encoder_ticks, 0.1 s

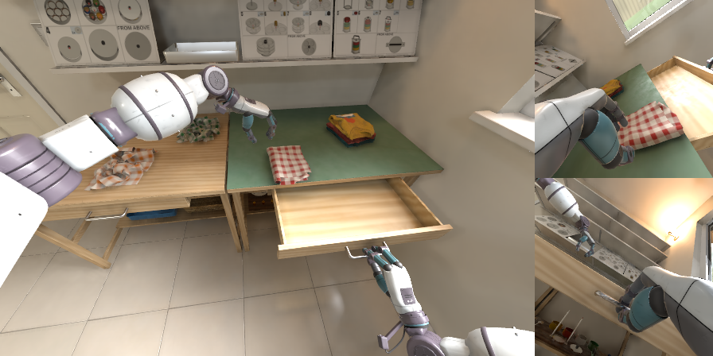R joints 5 76 -48 119 86 82 -40, 421 -397 699, 90 -1 -44, 44 -1 90, 0, tips 22 55 151, 32 65 154, 6 62 151. L joints 111 26 -77 78 103 -57 -35, 836 -80 935, 3 -15 -99, -18 97 -15, 42, tips 21 -27 153, 30 -89 155, 6 -90 155. Torso joints 372. Base. Head -9 46. Camera 236 -12 1322, 69 -10 -72, -15 -99 0
2106,2908,1499,3404,3021,2977,1597,0,22,55,151,32,65,154,6,62,151,3312,2339,1171,2936,3222,1403,1647,42,21,-27,153,30,-89,155,6,-90,155,372,0,0,2048,1950,2569

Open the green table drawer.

2097,2912,1496,3409,3015,2988,1595,0,28,80,140,29,46,146,6,60,150,3312,2340,1171,2937,3222,1403,1647,43,22,-26,153,30,-89,155,6,-89,155,372,0,0,2048,1949,2569
